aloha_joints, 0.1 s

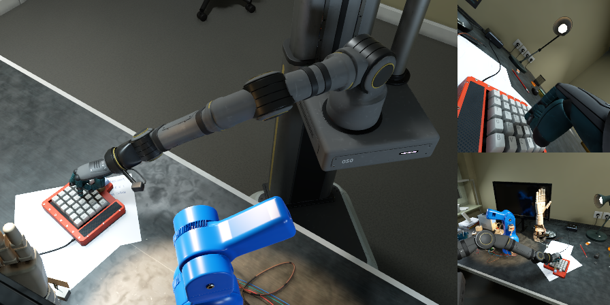R joints 66 80 -38 60 163 19 -124, 111 -688 796, 2 -45 -89, 4 -89 45, 0, tips 18 37 68, 14 40 104, 5 37 63. Torso joints 539. Camera 839 -455 1753, -63 11 -77, 17 98 0
[1.155, 1.401, -0.669, 1.039, 2.838, 0.334, -2.167, 0.00, 0.018, 0.037, 0.068, 0.014, 0.040, 0.104, 0.005, 0.037, 0.063, 0.539]

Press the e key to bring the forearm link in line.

[1.129, 1.450, -0.712, 1.005, 2.873, 0.323, -2.136, 0.00, 0.019, 0.038, 0.068, 0.014, 0.039, 0.105, 0.005, 0.037, 0.063, 0.540]
